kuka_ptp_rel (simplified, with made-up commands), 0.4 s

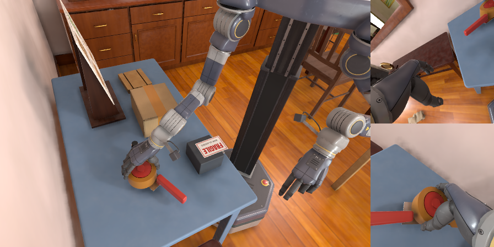R joints 29 18 -31 87 -16 -75 44, 529 -303 72, 0 0 -100, 76 -65 0, 96, tips 15 -6 124, 21 113 119, 4 111 125, -13 105 122, -28 103 103. L joints 74 51 -99 128 32 -76 35, 401 165 193, 1 0 -100, -96 27 -1, 80, tips 15 1 124, 23 -94 126, 6 -94 125, -10 -40 66, -22 -40 59. Torso joints 628. Base. Camera 899 8 825, -64 -28 -72, -46 88 7

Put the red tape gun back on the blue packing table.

R: PTP_REL {A1 0.86, A2 -2.99, A3 -0.02, A4 -0.88, A5 -1.36, A6 4.74, A7 0.18}
R: GRIP(88.4)
R: SET_thumb({thumb_x 0.2, thumb_y -1.0, thumb_z 1.0})
